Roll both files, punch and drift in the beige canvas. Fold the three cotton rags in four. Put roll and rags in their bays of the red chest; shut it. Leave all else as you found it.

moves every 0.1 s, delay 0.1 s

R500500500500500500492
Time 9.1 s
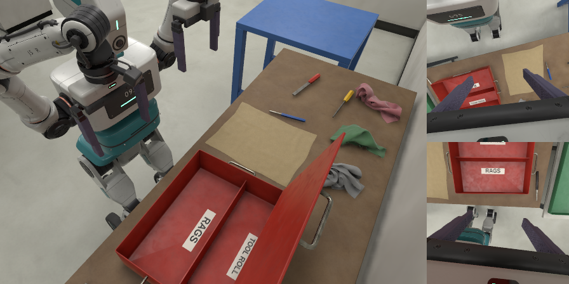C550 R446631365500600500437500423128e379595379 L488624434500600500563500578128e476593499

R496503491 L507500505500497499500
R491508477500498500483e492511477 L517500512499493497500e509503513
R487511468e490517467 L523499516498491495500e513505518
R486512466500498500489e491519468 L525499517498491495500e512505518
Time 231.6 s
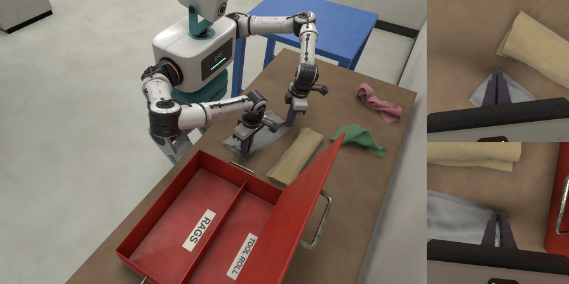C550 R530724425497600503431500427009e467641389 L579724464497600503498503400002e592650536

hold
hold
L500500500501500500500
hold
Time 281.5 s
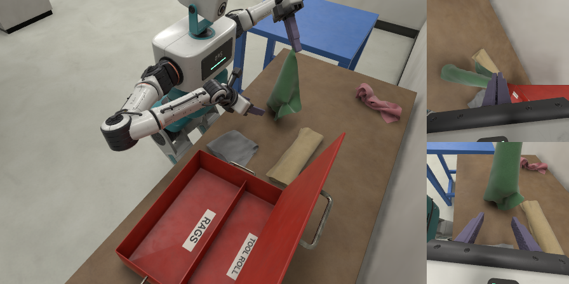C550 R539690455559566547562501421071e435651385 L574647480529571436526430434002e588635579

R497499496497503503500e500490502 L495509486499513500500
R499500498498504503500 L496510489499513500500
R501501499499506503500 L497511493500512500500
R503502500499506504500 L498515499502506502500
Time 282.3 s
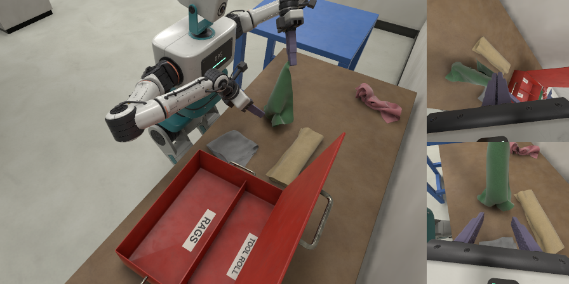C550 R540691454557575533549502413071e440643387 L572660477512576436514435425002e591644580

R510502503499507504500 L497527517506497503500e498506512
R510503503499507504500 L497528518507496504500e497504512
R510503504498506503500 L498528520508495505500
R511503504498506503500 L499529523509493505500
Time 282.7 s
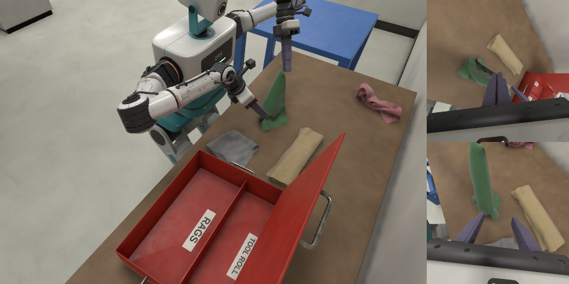C550 R545692455555579526539502408071e449636388 L570672485510582444522444420002e590647585

R511503504499506504500 L499529525509493506500
R511504504499506504500 L498529525509494506500
R511503504498506504500 L499528525509494505500
R511503504498506504500 L499527524508493505500
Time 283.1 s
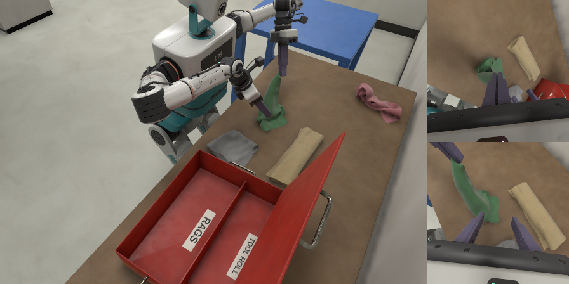C550 R550694457553583519530502405071e459631392 L570685496508590457534457417002e589651590

R511503504499507503500 L499526524508492504500
R510503504499507503500 L499526525508492504500
R509502503498506504500 L500525524508493504500
R508502503498506504500 L500524524508493504500
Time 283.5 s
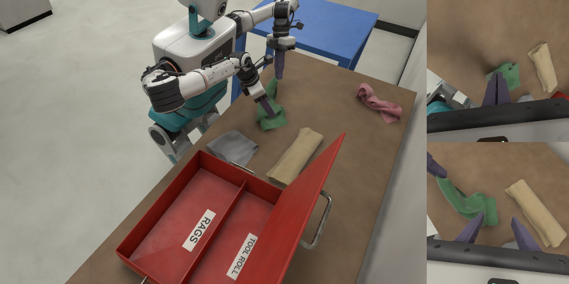C550 R554695459549586512520502402071e469626396 L569696506507595468547469417002e587655595

R507502503499506504500 L499521522507492503500
R505502502499506504500 L499518518507492503500
R504502501498506503500e510491512 L499514515507493504500
Re505493508 L500508509505496503500
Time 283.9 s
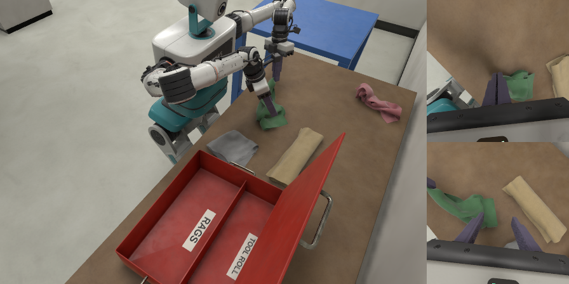C550 R557696460544589505511500401071e476622402 L569705515504598479557481420002e585658600

hold
hold
R500500500
hold
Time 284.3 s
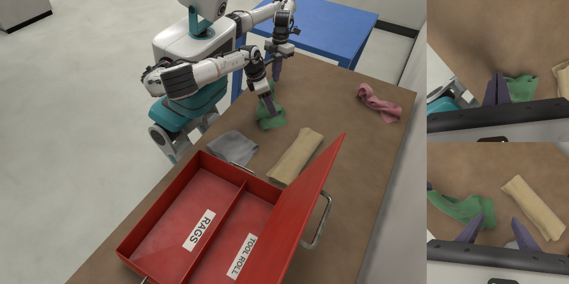C550 R557696460544590504509499400071e477620404 L569707517503598482559484421002e585658599

R501501501500501501497
R505505502501505504500
R509509504502510507500
R512512506502512509500
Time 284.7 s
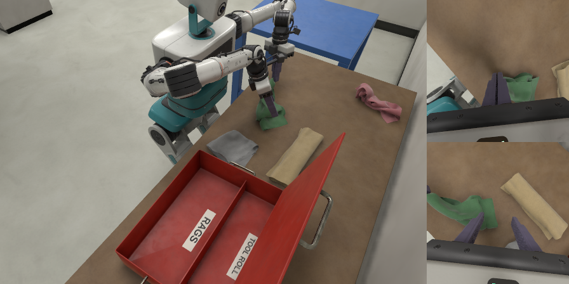C550 R559697460540591502504501400071e480620405 L569707517503598482559484421002e585658599

R514513506501512508500
R516514507501512508500
R517515508502512508497
R517516508502512508500
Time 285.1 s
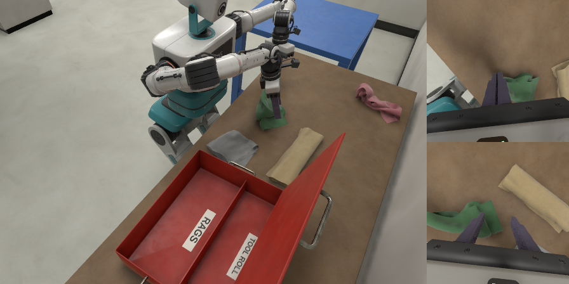C550 R565703463527596498485503401065e492622413 L569707517503598482559484421002e585658599

R516516507502513508500
R515516507501512508500e524510522
R513517507501512508497
R510517506502512508500
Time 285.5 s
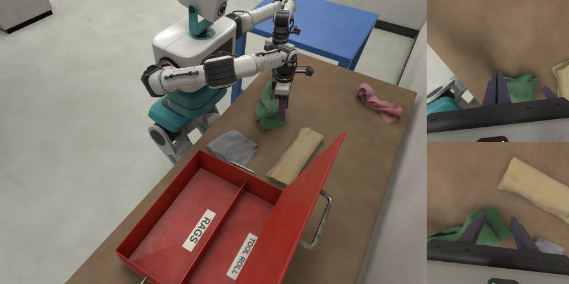C550 R572711467514599496466501406062e504627422 L569707517503598482559484421002e585658599

R507517505502511508500
R506518504501509506500
R505519503501506503500
R503518502502505502500
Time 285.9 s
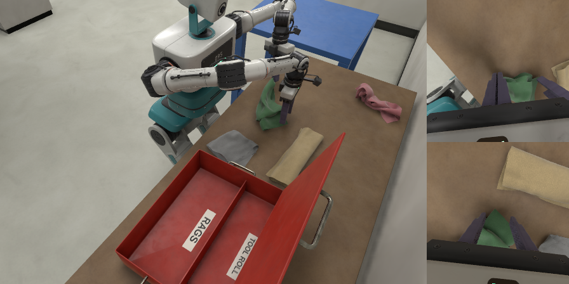C550 R575718469503600498452499412062e512634429 L569707517503598482559484421002e585658599

R502517501502504502500
R501514500
R500511500e502502502
R500508500
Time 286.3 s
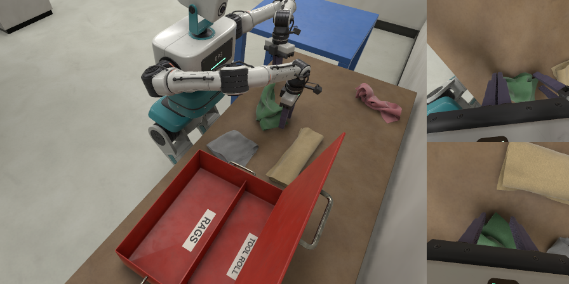C550 R576726469500600500448500415062e515639430 L569707517503598482559484421002e585658599

R500505500
R500504500
hold
R500501500500500500491
hold
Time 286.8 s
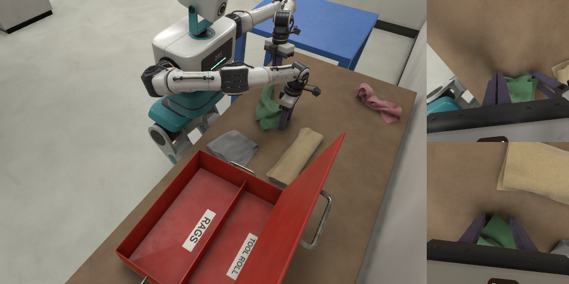C550 R576728469500600500448500415062e515640430 L569707517503598482559484421002e585658599

hold
hold
hold
hold
R500501500500500500490
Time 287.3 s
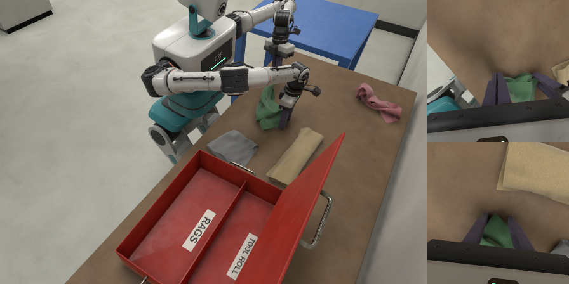C550 R576728469500600500448500415053e515640430 L569707517503598482559484421002e585658599

hold
hold
hold
R500501500500500500490
hold
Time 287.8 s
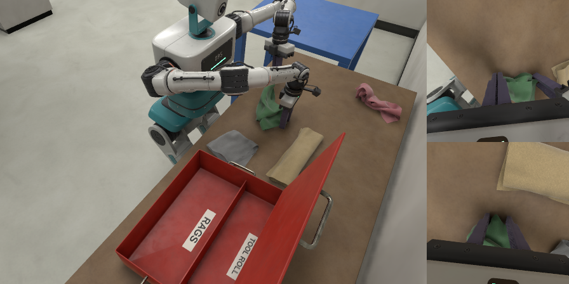C550 R576728469500600500448500415043e515640430 L569707517503598482559484421002e585658599

hold
hold
R500501500500500500491
hold
hold
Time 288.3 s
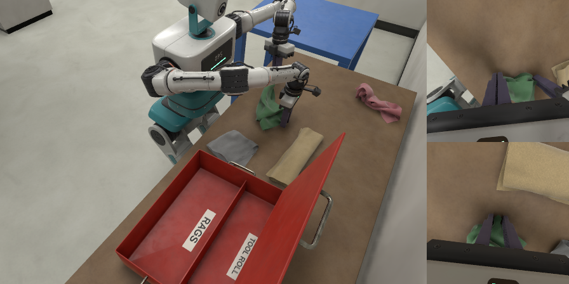C550 R576728469500600500448500415023e515640430 L569707517503598482559484421002e585658599

hold
R500501500500500500492
hold
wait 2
R500501500500500500493
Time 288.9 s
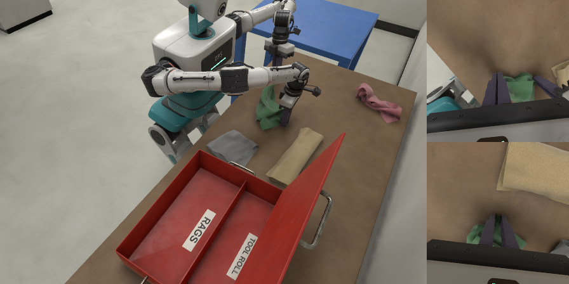C550 R576728469500600500448500415015e515640430 L569707517503598482559484421002e585658599

hold
R500501500500500500503
hold
R500501500500500500495
R500500500
hold
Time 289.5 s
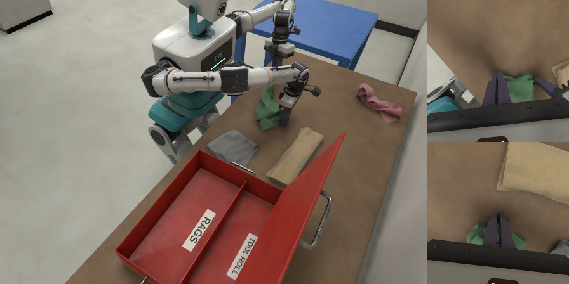C550 R576728469500600500448500415007e515640430 L569707517503598482559484421002e585658599

hold
hold
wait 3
R500499500
hold
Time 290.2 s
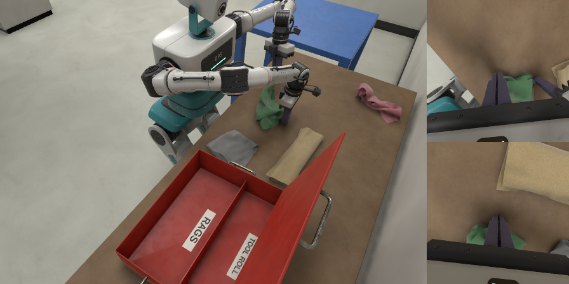C550 R576728469500600500448500415003e515640430 L569707517503598482559484421002e585658599

R500498500
R500494499
R500488498
R500484496
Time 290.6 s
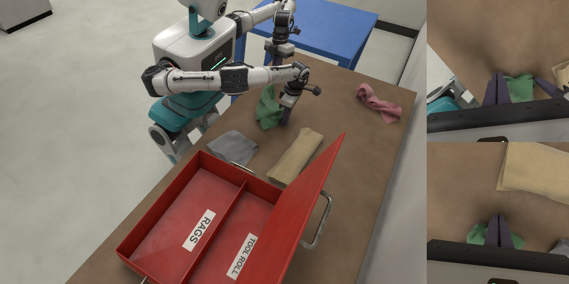C550 R576726469500600500448500415003e515639430 L569707517503598482559484421002e585658599

R500482496
R500482496
R500482496
R500485496
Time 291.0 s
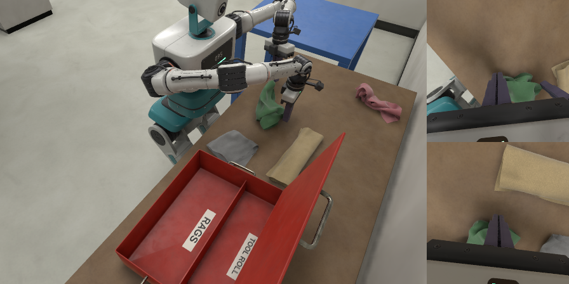C550 R576719467500600500448500415003e513636429 L569707517503598482559484421002e585658599

R500489497
R500494499
hold
R500500500
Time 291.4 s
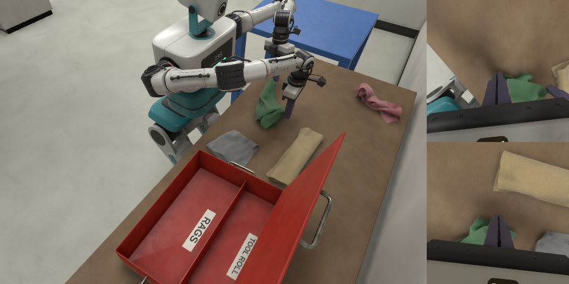C550 R576714466500600500448500415003e512634428 L569707517503598482559484421002e585658599

hold
R500499499 L500499500
R499492498500503498500e494490498 L502495499502499497500
R498485497500505495500 L504489499503499495500
R497480495500506493500 L504486499504499495500
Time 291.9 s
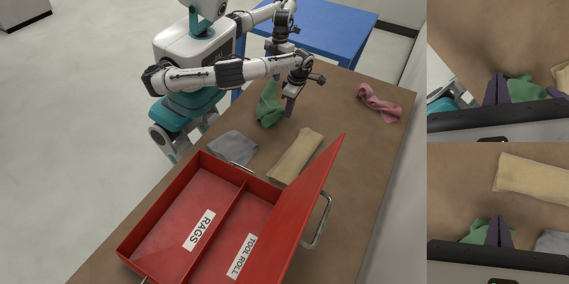C550 R576711465502600500445501416003e511632428 L570705517506599484559483421002e586658598

R496478494501506494500 L505484498504499495500e507487484
R496476494501506494500 L506483498504499494500e506485483
R495474494500506494500 L506482498504499494500e505485483
R495473494500505494500 L506481498504499495500
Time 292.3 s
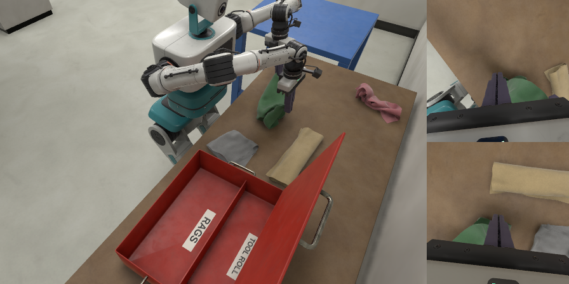C550 R574701463513599500438508422003e504625423 L572698516515598490559483421002e588652591

R495474493501505494500 L507481498504499495500
R495475493501506494500e481483494 L508480498504499495500e500482485
R495476494500507494500 L508480497504499494500e498477488
R494476494499507494500 L508480496502503493500e495477495
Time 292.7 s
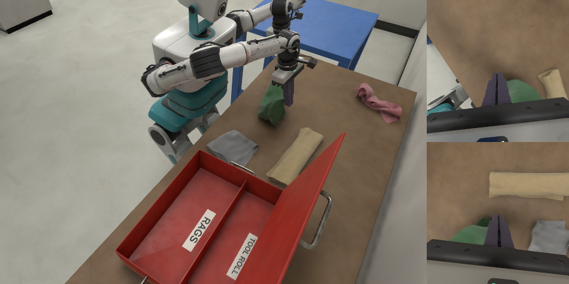C550 R572689460522597499432514428003e495618420 L575689515522597496559483421002e590645584

R495476494499508493500 L509479495499507493500e493483502
R494476494498509493500 L511477494498509493500e492485505
R493477494498509494500 L512477493498509493500e492486505
R493477493498509494500 L512476492498509493500e493488503
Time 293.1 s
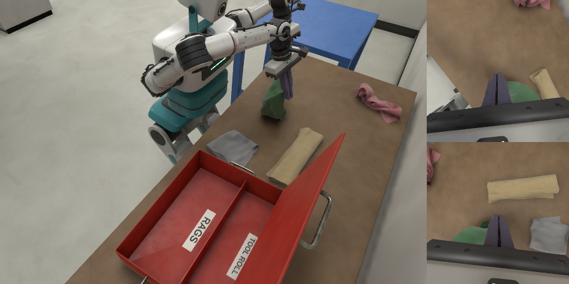C550 R569679457532594493426520436003e487611420 L580679512532594492548477416002e587637584

R494477493498509493500 L512476491498509493500e493489503
R494477494498509493500 L513476491498509492500e493489504
R494478495498509493500 L513477491498509492500e495492503
R495480495498509493500 L513479491498509493500e497496502
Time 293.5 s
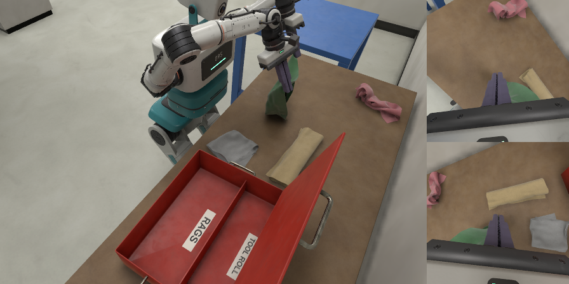C550 R566668454540590485420527446003e478605422 L585669509541590485533470411002e584632585

R496481495499509493500 L512480491498509493500
R496481496498508495500 L512481491498508493500
R497482497497507495500 L511482490497507494500
R498482497497507495500 L512483490497507495500
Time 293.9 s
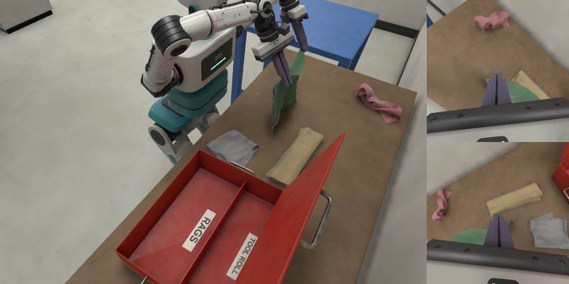C550 R564660453546586477417533456002e472600424 L591660505547585477518465408002e583630586

R497483497497507496500 L512483490497507495500
R497484497497507496500e496495507 L512483490497507495500
R498484497497507495500e499498502 L511484490497507495500
R498485497497507495500e500499502 L510485490497506495500
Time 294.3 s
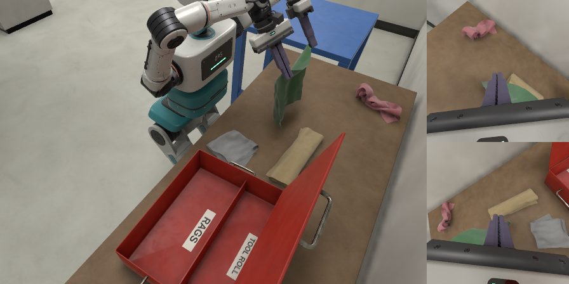C550 R563652451549581468415537463002e469598428 L596652500550581468506460409002e583631586

R498487497497507495500e499498504 L509487491497506496500
R498489497497507495500e500498505 L508489492496507495500
R498491498497506496500e501498505 L507491494497507495500
R499495499498504498500 L504495497498504497500
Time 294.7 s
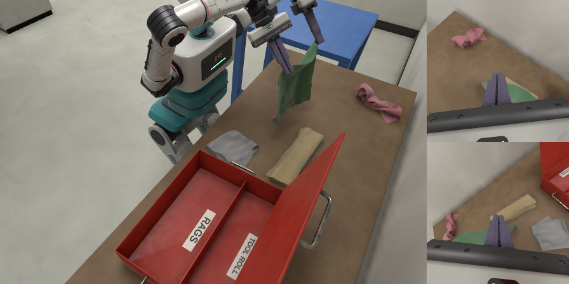C550 R562647450551575459414542470002e469597430 L600647496551575459494455411002e583632587

hold
hold
hold
hold
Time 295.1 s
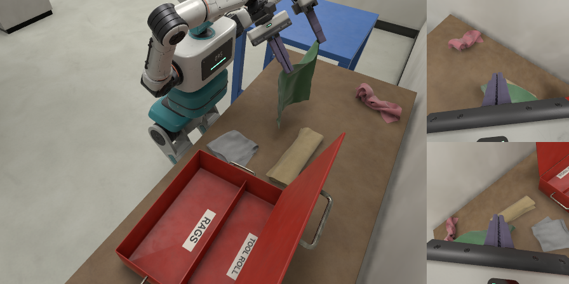C550 R562646450551574457414543472002e470596431 L600646496552574457491454411002e583632588

hold
hold
hold
hold
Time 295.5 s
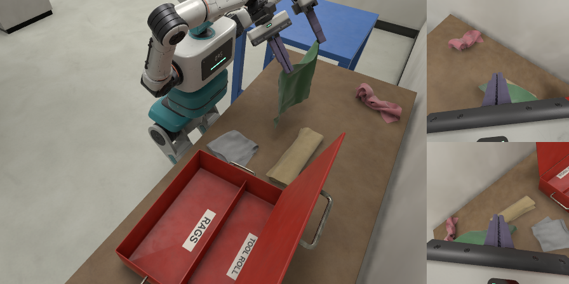C550 R562646450551574457414543472002e470596431 L600646496552574457491454411002e583632588

hold
hold
hold
hold
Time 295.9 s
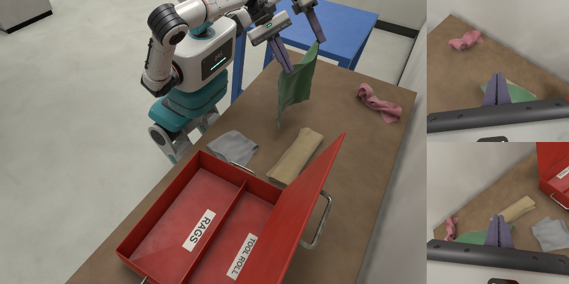C550 R562646450551574457414543472002e470596431 L600646496552574457491454411002e583632588

hold
hold
hold
hold
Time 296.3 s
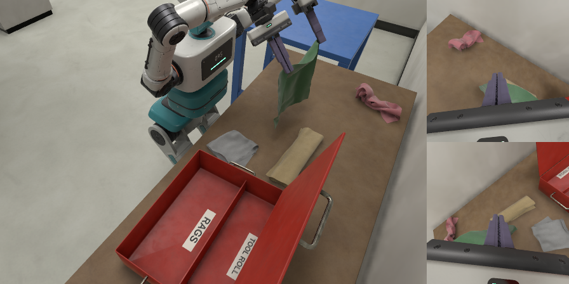C550 R562646450551574457414543472002e470596431 L600646496552574457491454411002e583632588

hold
hold
hold
hold
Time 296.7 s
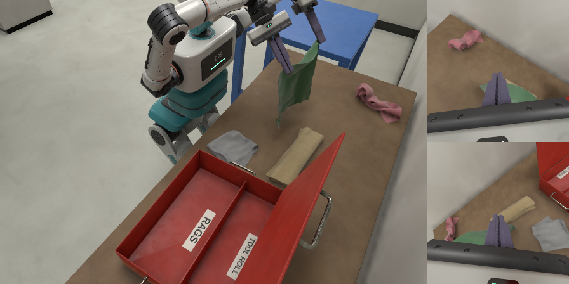C550 R562646450551574457414543472002e470596431 L600646496552574457491454411002e583632588

hold
hold
hold
hold
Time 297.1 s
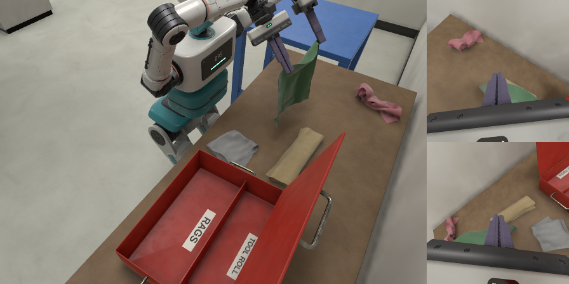C550 R562646450551574457414543472002e470596431 L600646496552574457491454411002e583632588

R504503496501500501500 L504503497501500501500
R507507491 L509507493
R510510487502500501500 L513510490501501502500
R511510487502500502500 L515510490501501502500
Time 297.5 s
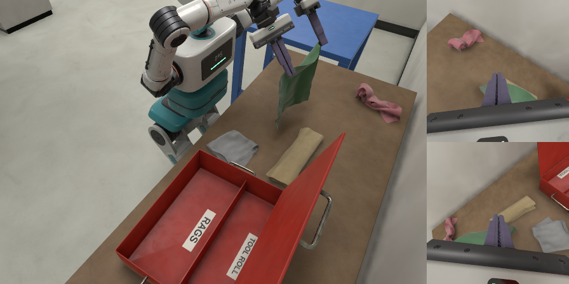C550 R564648447550575458414542472002e471597430 L603648494551575458492456411002e584633587

R512510488 L514510491501500501500
R511511488501500501500 L513511492501500501500
R507512491502500502500 L510511493501500501500
R504512494502500502500 L506512496502500502500e501500498
